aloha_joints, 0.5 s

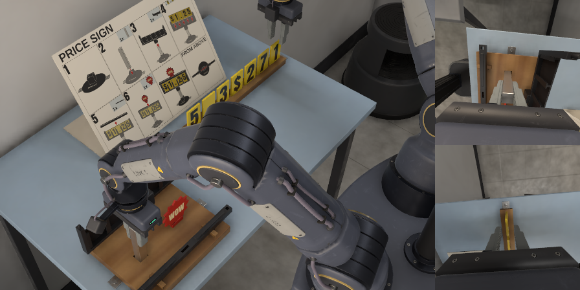R joints 20 50 17 62 -35 70 -87, 598 -341 105, 0 0 -100, -100 0 0, 27. L joints 14 25 -4 104 -24 47 -92, 428 347 101, 0 0 -100, 100 0 0, 19. Torso joints 531. Base. Camera -99 715 1086, 43 -50 -75, -76 -65 0
[0.247, 0.434, -0.073, 1.823, -0.419, 0.817, -1.600, 0.17, 0.345, 0.870, 0.291, 1.080, -0.609, 1.220, -1.517, 0.25, 0.531, 0.000, 0.000, 0.000]

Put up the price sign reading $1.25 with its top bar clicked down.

[0.230, 0.374, -0.058, 1.801, -0.404, 0.904, -1.609, 0.00, 0.345, 0.870, 0.291, 1.081, -0.609, 1.220, -1.517, 0.25, 0.531, 0.000, 0.000, 0.000]
